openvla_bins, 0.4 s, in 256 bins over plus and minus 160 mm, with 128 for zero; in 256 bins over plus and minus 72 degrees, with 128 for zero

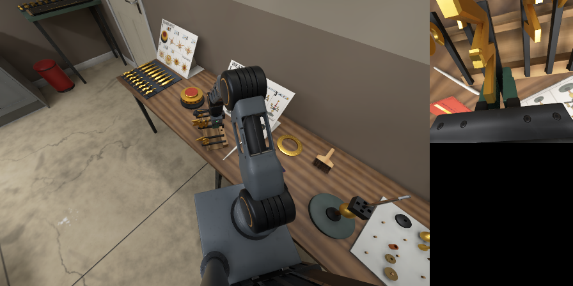R 3 -101 878, 0 55 84, -19 -82 54, 9. Base. Camera 786, 0 -54 -84

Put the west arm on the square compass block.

180 146 80 112 130 144 0 128 128 128
